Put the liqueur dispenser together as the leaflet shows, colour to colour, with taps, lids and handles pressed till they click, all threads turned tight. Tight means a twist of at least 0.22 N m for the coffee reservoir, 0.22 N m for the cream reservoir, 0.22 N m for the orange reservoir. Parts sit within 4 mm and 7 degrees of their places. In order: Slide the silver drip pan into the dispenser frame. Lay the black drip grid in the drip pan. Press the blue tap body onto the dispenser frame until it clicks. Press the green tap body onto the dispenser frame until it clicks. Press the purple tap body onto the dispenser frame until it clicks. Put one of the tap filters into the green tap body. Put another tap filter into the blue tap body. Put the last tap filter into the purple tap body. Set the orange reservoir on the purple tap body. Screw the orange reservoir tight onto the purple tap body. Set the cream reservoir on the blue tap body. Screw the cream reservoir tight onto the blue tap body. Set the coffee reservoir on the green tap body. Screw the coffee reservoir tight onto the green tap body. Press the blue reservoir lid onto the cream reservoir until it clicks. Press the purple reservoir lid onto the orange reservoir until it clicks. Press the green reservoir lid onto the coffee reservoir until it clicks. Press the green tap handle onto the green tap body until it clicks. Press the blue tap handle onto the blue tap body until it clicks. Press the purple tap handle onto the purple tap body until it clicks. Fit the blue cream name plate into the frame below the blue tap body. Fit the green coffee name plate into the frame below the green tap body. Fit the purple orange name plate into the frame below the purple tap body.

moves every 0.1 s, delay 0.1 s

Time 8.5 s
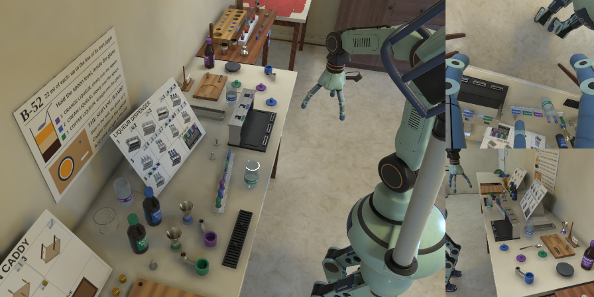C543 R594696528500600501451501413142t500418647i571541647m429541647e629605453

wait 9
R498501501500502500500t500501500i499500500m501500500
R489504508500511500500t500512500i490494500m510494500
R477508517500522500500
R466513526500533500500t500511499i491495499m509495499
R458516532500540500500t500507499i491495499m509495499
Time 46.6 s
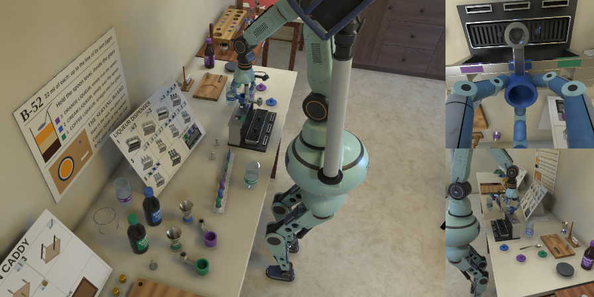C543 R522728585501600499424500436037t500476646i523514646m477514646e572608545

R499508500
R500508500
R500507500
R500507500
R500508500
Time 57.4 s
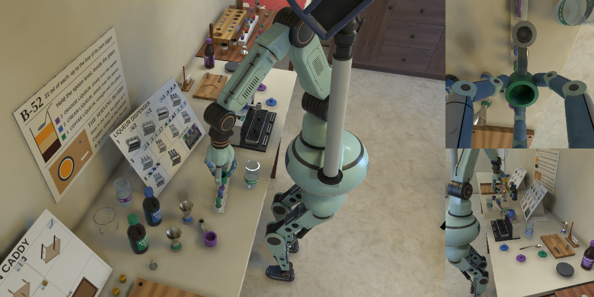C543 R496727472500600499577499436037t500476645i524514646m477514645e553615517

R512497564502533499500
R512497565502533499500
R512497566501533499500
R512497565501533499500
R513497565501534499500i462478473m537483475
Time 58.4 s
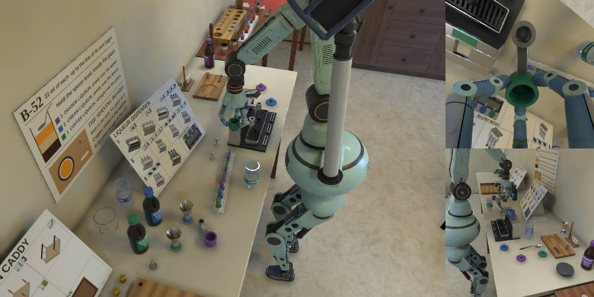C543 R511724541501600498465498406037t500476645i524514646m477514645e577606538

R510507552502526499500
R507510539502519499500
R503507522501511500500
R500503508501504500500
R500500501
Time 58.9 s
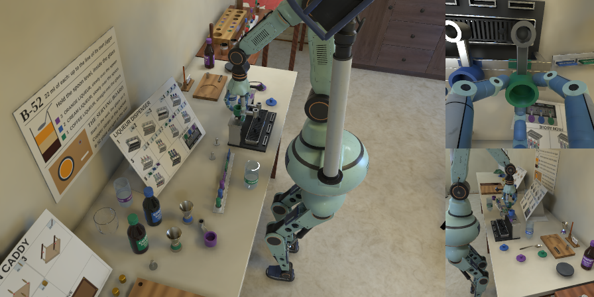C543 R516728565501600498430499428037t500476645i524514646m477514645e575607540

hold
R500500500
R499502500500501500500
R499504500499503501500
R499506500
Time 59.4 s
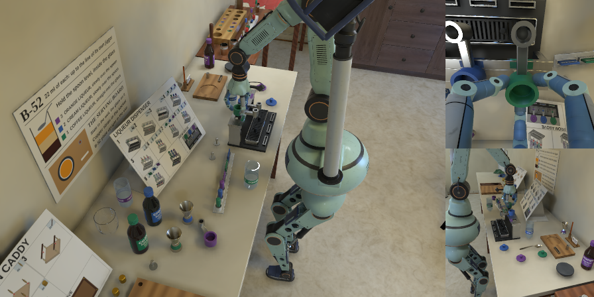C543 R516728565501600499429500429037t500476645i524514646m477514645e574607540

R500508501
R501508500t500527485i462479473m537483475
R500507500
R500508500
R500508500
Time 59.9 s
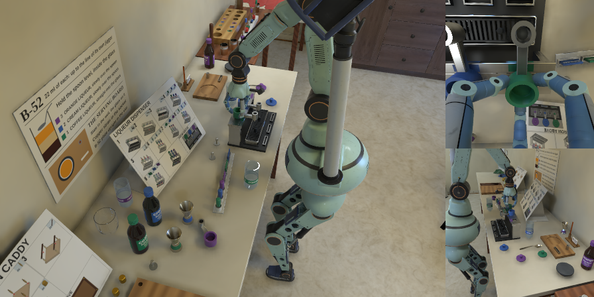C543 R516732565500600498428499431037t500476645i525514646m477514645e572607542

R500505500
hold
hold
R500505500
R500509500
R500513500t500526486i461480473m537483476
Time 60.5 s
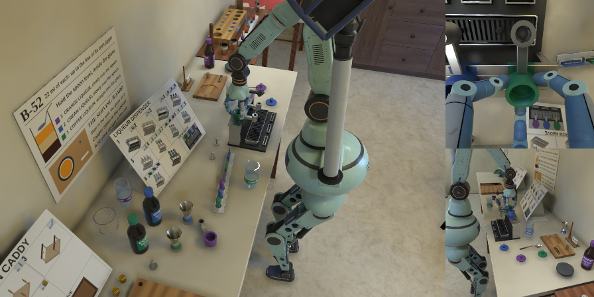C543 R516734565500600498428499430036t500476645i525514646m478514645e570608542

R500516500t500528485i463479475m534479477
R500516499
R500517499
hold
hold
R500510499
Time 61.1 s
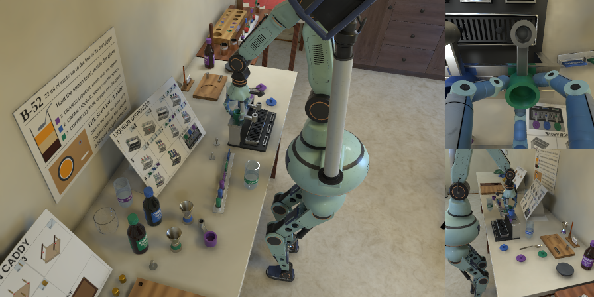C543 R516735565499600498428498430036t500477644i525514644m478514644e569608543

R500503499
R500500499
R500497500
hold
hold
Rt500522489i470483483m527484484
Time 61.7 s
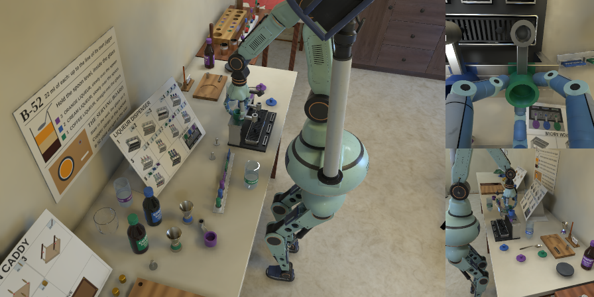C543 R516734565500600498428499430036t500476645i525514645m478514645e570608542

Rt500508497i489494496m510494496
Rt500499500i501500500m499500500
Rt500497500i502501500m498501500
Rt500496500i504502500m496502500
Rt500489500i507505500m492504500
Ri507505500m492504501
Rt500493501i503502501m494503501
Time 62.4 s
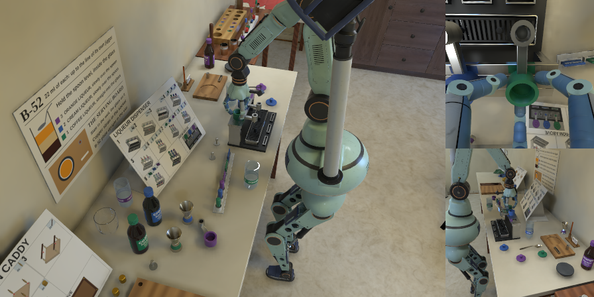C543 R516734565500600498428499430048t500470646i530516646m473516645e570608542

hold
Rt500499501
Ri499500500
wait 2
R500490499t500497500i502502500m497501501
R500480497500499500500
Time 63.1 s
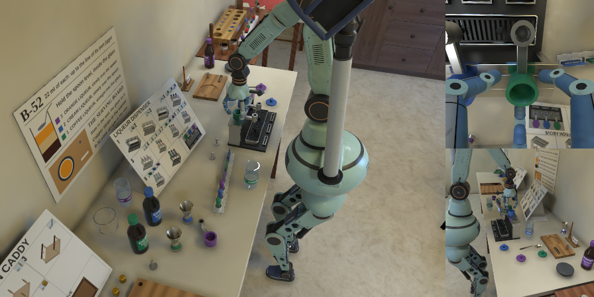C543 R516733565500600498428499431059t500462647i533519647m468519646e570608542

R498475486500493500500m498501500
R495477472500486500500
R491484455500478500500i501500500
R489493443500473500500
R487499436499470501500
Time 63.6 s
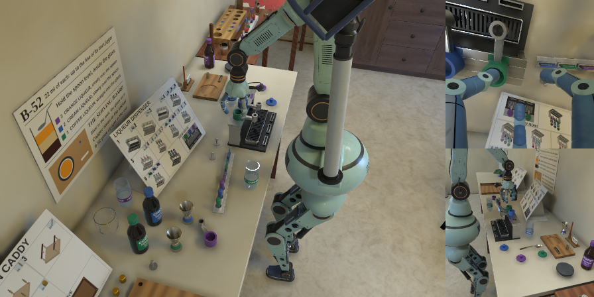C543 R513722550500600499448500415064t500460647i535520647m465520646e579606538

R487503436499469501500
R487506436499469500500
R487507436499469500500
R487507436499469500500
R487507436499468501500
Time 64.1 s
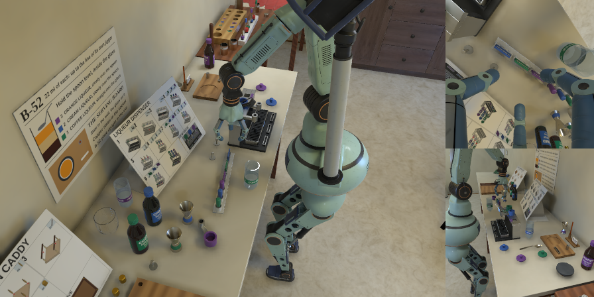C543 R505724516500600500503500400065t500460647i535520647m465520646e572607535

R487507436498469501500
R486508434498468500500
R486509435499468500500
R486510435499468500500
R487511436499469500500
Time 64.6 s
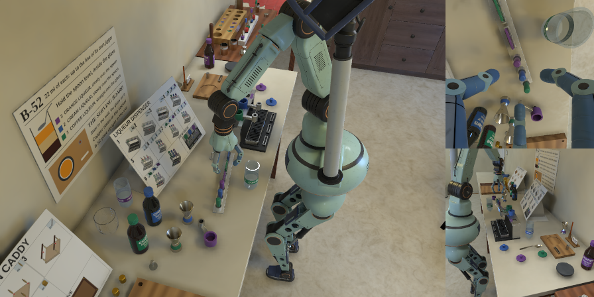C543 R498728481500600500558500419065t500460647i535520647m465520646e557613522

R487513437499469500500
R487516437499469500500
R487519437499469500500
R487522439499470501500
R488524443499473501500
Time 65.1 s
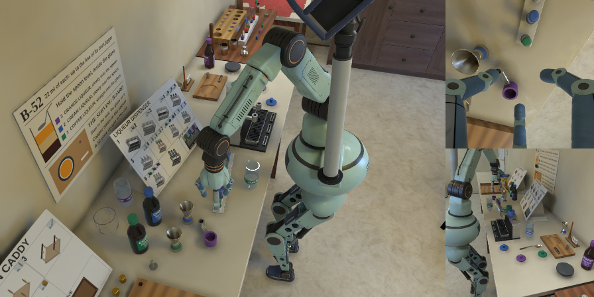C543 R491736447501600501593500463065t500460647i535520647m465520646e544626501

R490526454499478500500
R493524468499484500500
R496515483498491500500
hold
hold
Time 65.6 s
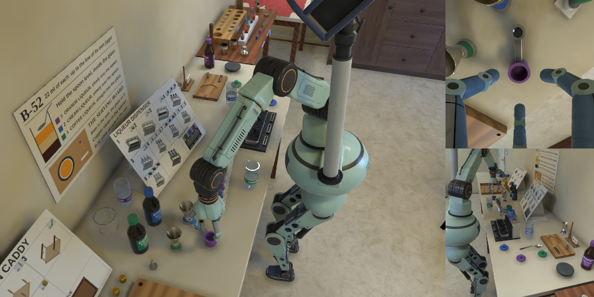C543 R487746429501600500600499493065t500460647i535520647m465520646e537640486

hold
R500512499500499500500t500504500i497498500m503498500
R500523499500498500500t500509498i490494498m510494498
R500529499500498500500t500503500i497498500m503498500
R500528500t500511497i487492496m513493496
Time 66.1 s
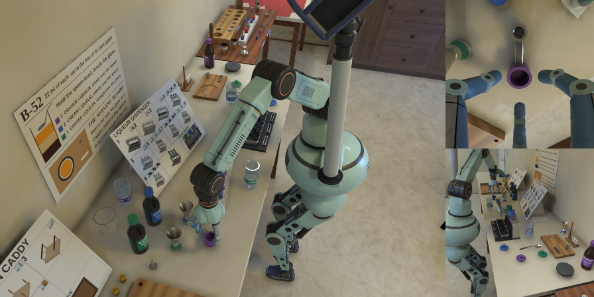C543 R487752429501600500600499495053t500465646i530517646m470517646e536643485

R501524500t500498501i503502501m497502501
R500517500
R500508500
hold
Rt500499500
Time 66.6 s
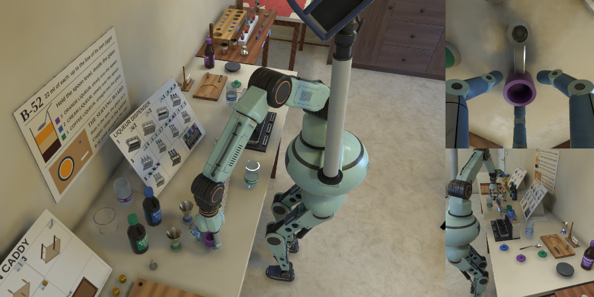C543 R487761429500600500600500495056t500464647i531518647m469518646e533648482

hold
Rt500505500i495497500m504498500
hold
Rt500505500m504498500
Rt500505500i495497500m504497500
Rt500505500i495497500m504497500
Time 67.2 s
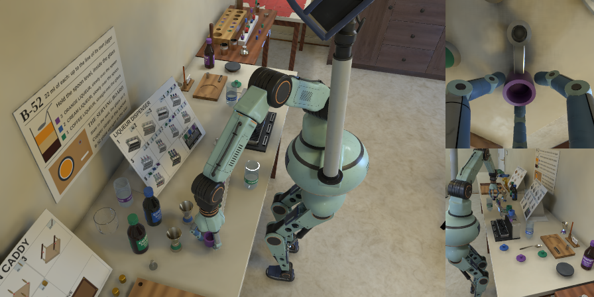C543 R487761429500600500600500495047t500469647i527516647m472516646e533648482

Rt500505500m504497500
Rt500501500i499500500m504498500
Rt500507497i491495496m508496497
Rt500519492i476486488m522487489
Rt500524489i470483483m528484484
hold
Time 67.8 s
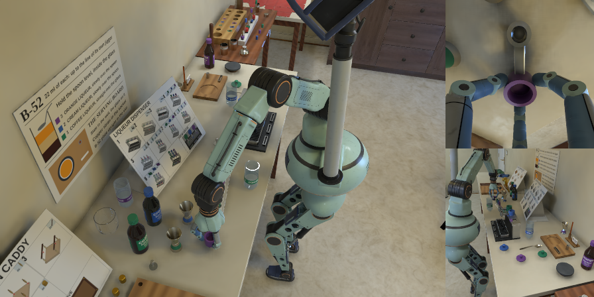C543 R487761429500600500600500495039t500473646i524514646m476514646e533648482

R500500500i472484484
hold
hold
R501490500
R502479502500501500500
R506468511500506500500
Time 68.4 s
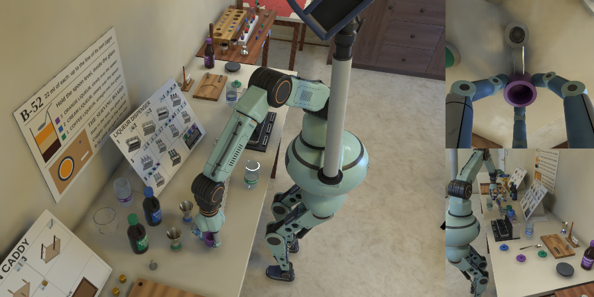C543 R487760429500600500600500495038t500474646i523514646m476514646e534647483

R510460522500511500500t500523489i471483482m529484483
R512457536500515500500t500526487i467481479m532482480
R511461546501518500500t500528485i464479475m535480476
R510466551501519500500t500530484i463479473m536479475
R509470554501520499500
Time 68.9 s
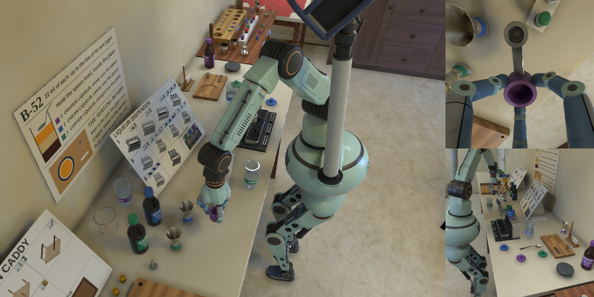C543 R492740443500600499597500474037t500474646i523513646m477514646e542629496

R509472557500521499500m535479475
R509475558500521499500
R510479558501521499500
R510482560501522499500
R511485561501523500500
